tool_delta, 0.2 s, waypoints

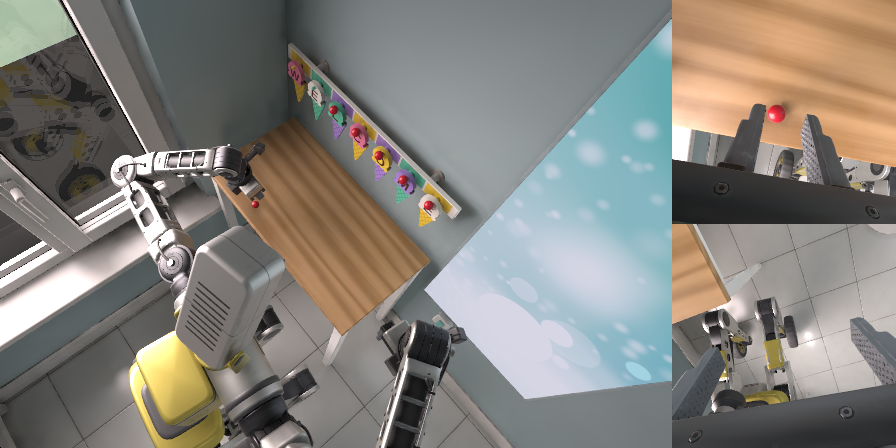R 198 891 121, 0 100 0, 54 0 -84, 110. L -143 1087 610, 21 96 18, 64 0 -77, 33. Base. Camera 1178, 7 90 43, 100 -8 0

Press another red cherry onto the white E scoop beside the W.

R500500500 L482498530500486500500 B500500500
